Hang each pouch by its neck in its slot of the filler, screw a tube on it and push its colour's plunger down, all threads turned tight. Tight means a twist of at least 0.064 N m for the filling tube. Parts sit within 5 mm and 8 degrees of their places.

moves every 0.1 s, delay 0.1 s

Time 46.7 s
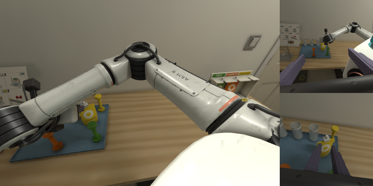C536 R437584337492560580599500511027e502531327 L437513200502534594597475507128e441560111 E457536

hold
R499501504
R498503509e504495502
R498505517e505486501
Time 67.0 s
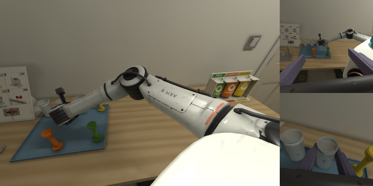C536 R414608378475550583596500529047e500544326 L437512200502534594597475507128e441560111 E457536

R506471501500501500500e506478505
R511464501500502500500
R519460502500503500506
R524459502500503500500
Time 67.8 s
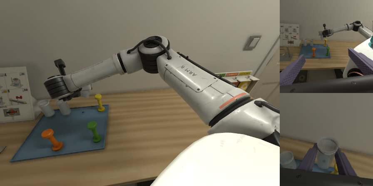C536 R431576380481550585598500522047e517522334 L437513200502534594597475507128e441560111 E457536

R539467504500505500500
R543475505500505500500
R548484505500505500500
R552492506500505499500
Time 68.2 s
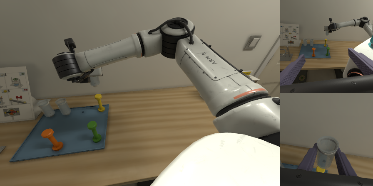C536 R449562382486550586599500515047e533515337 L437513200502534594597475507128e441560111 E457536

R555497506500505499500
R556500506500505500500e546501504
R556501506500505500500e547502501
R556500506500505499500e548506499
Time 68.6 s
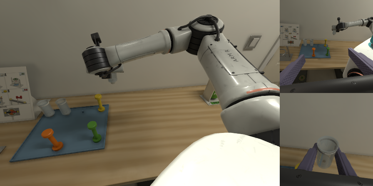C536 R473561384492549587600500509047e554515339 L437513200502534594597475507128e441560111 E457536

R556500506500505499500e548509496
R556501506500505500500e549512493
R556500505500505500500
R556500505500505500500
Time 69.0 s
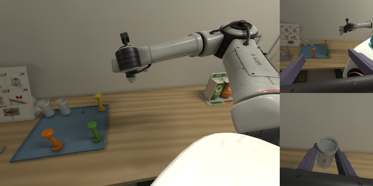C536 R497561386498549587600500502047e576521335 L437513200502534594597475507128e441560111 E457536

R556500506500505500500
R556500506500505499500
R556500505500505499500
R556500505500505500500
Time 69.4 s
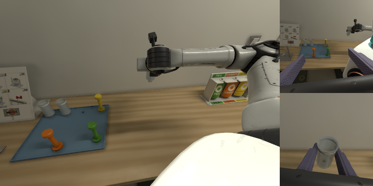C536 R522561388504550587600500496047e597534326 L437513200502534594597475507128e441560111 E457536

R556500506500505500500
R556500506500505500500e530540466
R555499505500505500500e525540465
R555500505500505499500e520537465
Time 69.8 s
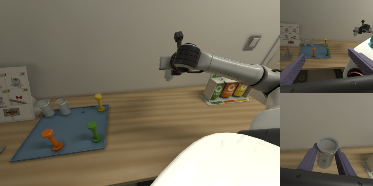C536 R547561390509550586599500489047e611552310 L437512200502534594597475507128e441560111 E457536

R556500505500505499500e516531465
R556500506501505500500e511529466
R556501505501505500500e508525468
R556501505500505499500e507519471
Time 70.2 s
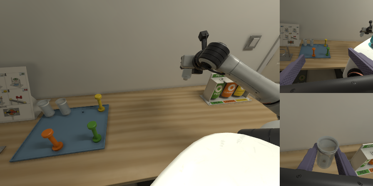C536 R572561392515550585598500482047e616565295 L437513200502534594597475507128e441560111 E457536

R556501505500505499500e504516475
R555501505500505500500e502514478
R555501505500504500500e501511482
R555501505500504500500e501508485
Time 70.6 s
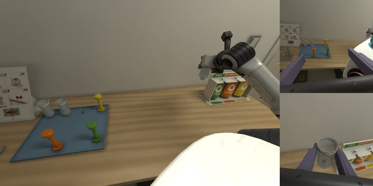C536 R596562394521550584597500476047e617571285 L437513200502534594597475507128e441560111 E457536

R555501505501505500500e501506487
R556501505501505499500e501503490
R556502505500505499500e501501494
R555501505500505500500e501500497
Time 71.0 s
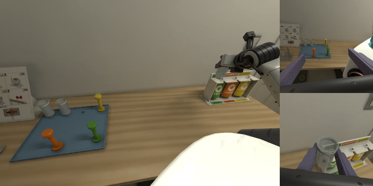C536 R621562397527550583595500469047e617572281 L437513200502534594597475507128e441560111 E457536

R555501505500505500500e501498500
R555501505501504500500e501496502
R555501505501504499500e501495505
R555501505500505499500e502492508
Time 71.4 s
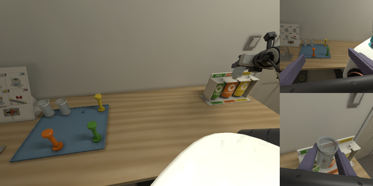C536 R646563399531550581593500464047e618571282 L437513200502534594597475507128e441560111 E457536

R555501505500505500500e502489511
R554500506500505500500e501486514
R549501507501505499500e500487516
R541502509501504499500e499487518
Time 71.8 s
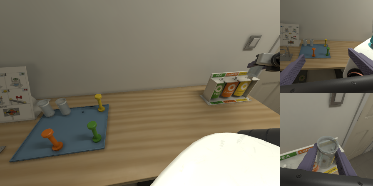C536 R670564401537550578591500457047e618565288 L437513200502534594597475507128e441560111 E457536

R530502510500503499500
R520502510
R510501509
R503501507500501500500
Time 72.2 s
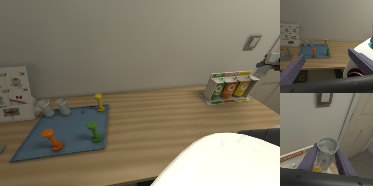C536 R682565405540550577589500455047e618560294 L437512200502534594597475507128e441560111 E457536

hold
hold
hold
R499500505
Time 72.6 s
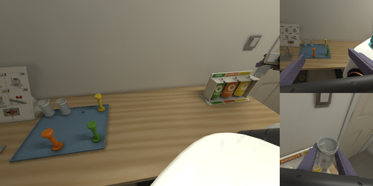C536 R682565406540550577589500454047e618559295 L437512200502534594597475507128e441560111 E457536

R498500511
R497500517501500500500
R497500519
R497501518
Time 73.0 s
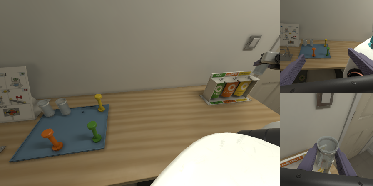C536 R682565411540549577589500454047e616556300 L437512200502534594597475507128e441560111 E457536

R498501513
R499503507
R500505503
R500507501
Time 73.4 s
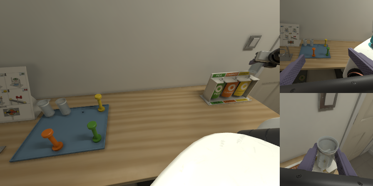C536 R681566416540549577589500454047e615554303 L437512200502534594597475507128e441560111 E457536

R499509500
R499509500
R500509500
hold
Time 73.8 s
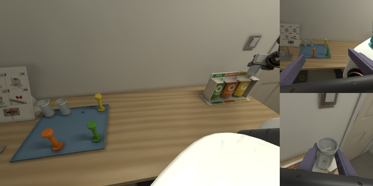C536 R681570417540549577589500454047e615556302 L437512200502534594597475507128e441560111 E457536

hold
hold
R500501500500500500513
hold
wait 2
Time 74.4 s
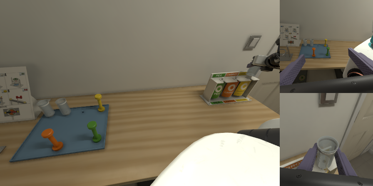C536 R681571417540549577589500454055e615556302 L437513200502534594597475507128e441560111 E457536

hold
R500499500
hold
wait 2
R499498498e499504500
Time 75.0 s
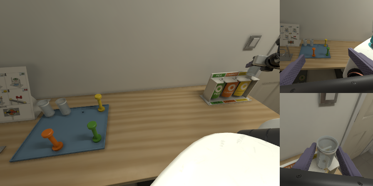C536 R681571416540549577589500454060e615556302 L437512200502534594597475507128e441560111 E457536

R498495495
R495492490
R492487485
R490481482
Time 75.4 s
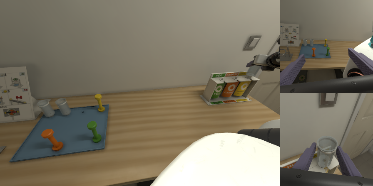C536 R679568413540549577589500454060e616559298 L437513200502534594597476507128e441560111 E457536

R488477481500498500503
R482476483500496500500
R475478486500495500500e503506490
R466483490500494500500e501509491
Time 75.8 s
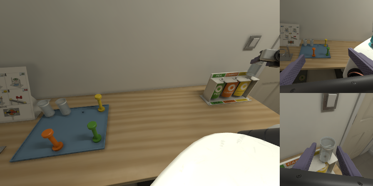C536 R672558406537549579590500457062e618561292 L437513200502534594597476507128e441560111 E457536

R459488493499492500500e501508490
R451494494499491500500e501509489
R445498494500491501500e500511488
R443500494500490501500e499511489
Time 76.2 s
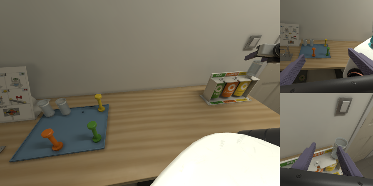C536 R653553402529549582595499468063e619565287 L437512200502534594597476507128e441560111 E457536

R442501494500490501500e499509491
R442502494499490501500e499508493
R442501494499490500500e499505496
R441501494500490500500e499504497
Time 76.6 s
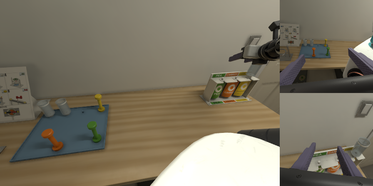C536 R628554399517549586598500481063e618569283 L437513200502534594597476507128e441560111 E457536

R442501493500490501500e499503499
R443501493499490501500e499501503
R442500494499490500500e499499506
R442500493500490500500e499498506
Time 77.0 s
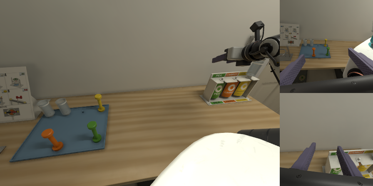C536 R603554396505549587600499495063e618570284 L437513200502534594597476507128e441560111 E457536

R443501493500490501500e499497507
R444500493500491501500e499494510
R443500493500491500500e499492514
R443501492499490500500e498491516
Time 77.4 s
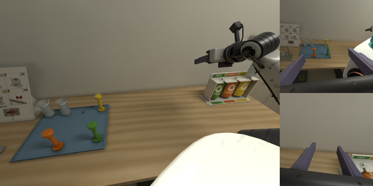C536 R578554393493549587600500509063e618567288 L437513200502534594597476507128e441560111 E457536

R444500492499490500500e497488519
R444500492500490500500e496486520
R443501492500491500500e496485522
R443500492500491501500e494482524
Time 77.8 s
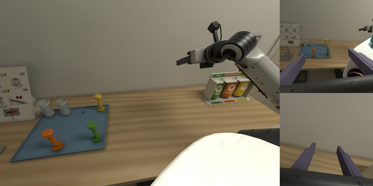C536 R552554390481550585597499523063e616561297 L437513200502534594597476507128e441560111 E457536

R443500492500490501500e493480524
R444500492500490500500e489478527
R444500491500491500500
R444502491500491500500
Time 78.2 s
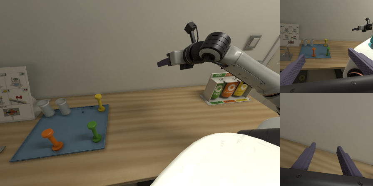C536 R527554386469549581593499536063e611551310 L437512200502534594597476507128e441560111 E457536

R445505492500490500500
R445509492500490500500
R446512492500490500500
R447515491500491500500
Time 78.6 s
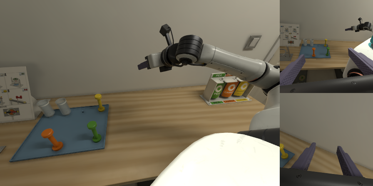C536 R503557383458550576587499549063e602539322 L437512200502534594597476507128e441560111 E457536

R447517491500491501500
R447517491500490501500e467478521
R448518492500490500500
R448517492500491500500
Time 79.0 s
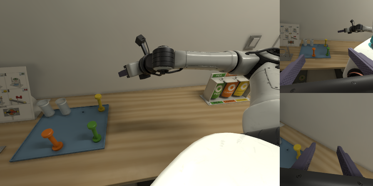C536 R479565379448550569580499560063e587530332 L437513200502534594597476507128e441560111 E457536

R447518492500491500500
R447517492500491500500
R448517491500490501500e458493512
R448517491500490501500e458497510
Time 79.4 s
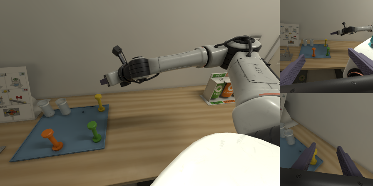C536 R456573375439550561571499571063e568526339 L437513200502534594597476507128e441560111 E457536

R448517492500491500500e456501508
R448518492500491500500e456504506
R448517492500491500500e458508504
R448516492500491501500e457508501
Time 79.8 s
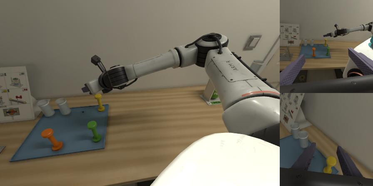C536 R433581372431550552560500580063e549527342 L437512200502534594597475507128e441560111 E457536

R449517492501491501500e457509498
R452518493501491500500e460511496
R458518494500492500500e464513495
R467516496500494501500e470510494
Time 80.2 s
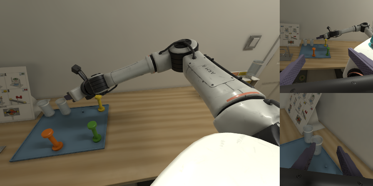C536 R410589368425550542549500587063e531532340 L437513200502534594597475507128e441560111 E457536

R477513498501496501500e479510495
R487509500501498500500e488509497
R494505501500499500500
R499503501
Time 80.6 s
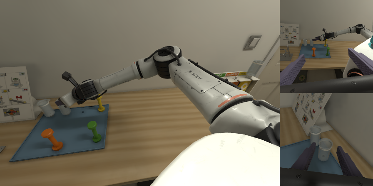C536 R401595366422550538544499590063e524535339 L437512200502534594597475507128e441560111 E457536

hold
hold
hold
hold
R497503502
